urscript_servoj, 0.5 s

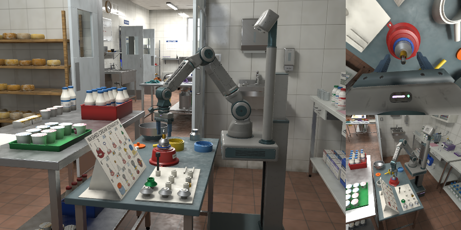R joints 2 30 35 107 -23 50 -7, 493 206 165, -1 -1 -100, 79 -62 0, 74. Torso joints 466. Base. Camera 229 2030 609, 11 -98 -18, -99 -12 0
servoj([0.0336, 0.5282, 0.6164, 1.8729, -0.3946, 0.8721, -0.1231])
rq_move(83)
set_torso([0.466])
set_base([0.000, 0.000, 0.0000])

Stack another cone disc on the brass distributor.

servoj([0.0904, 0.4428, 0.6890, 1.7987, -0.3275, 1.0249, -0.1772])
